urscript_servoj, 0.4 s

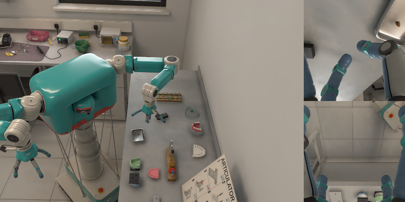R joints 74 110 -52 129 -63 93 131, 299 -405 197, 0 0 -100, 0 100 0, 126, tips 0 -73 123, 72 0 123, 0 72 123, -72 0 123. L joints 74 65 -62 127 -88 92 18, 364 225 79, 0 0 -100, 51 -86 0, 14, tips 0 14 123, 93 0 112, 0 -14 123, -96 0 108. Torso joints 395. Base. Camera 1079 -529 1142, -51 55 -66, 71 70 4
servoj([1.2914, 1.9260, -0.9125, 2.2535, -1.1051, 1.6286, 2.2823]) # right
rq_move(0) # right
set_thumb([0.000, -0.073, 0.123]) # right
set_index([0.072, 0.000, 0.123]) # right
set_middle([0.000, 0.072, 0.123]) # right
set_ring([-0.072, 0.000, 0.123]) # right
servoj([1.2916, 1.1420, -1.0793, 2.2242, -1.5298, 1.6047, 0.3210]) # left
rq_move(226) # left
set_thumb([0.000, 0.014, 0.123]) # left
set_index([0.093, 0.000, 0.112]) # left
set_middle([0.000, -0.014, 0.123]) # left
set_ring([-0.096, 0.000, 0.108]) # left
set_torso([0.395])
set_base([0.000, 0.000, 0.0000])

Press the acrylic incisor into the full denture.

servoj([1.2910, 1.9248, -0.9128, 2.2527, -1.1063, 1.6288, 2.2825]) # right
servoj([1.1514, 1.4880, -1.0628, 2.2097, -1.4986, 1.4821, 0.7008]) # left
set_thumb([0.000, 0.013, 0.123]) # left
set_index([0.095, 0.000, 0.109]) # left
set_middle([0.000, -0.013, 0.123]) # left
set_base([0.000, 0.000, -0.0007])
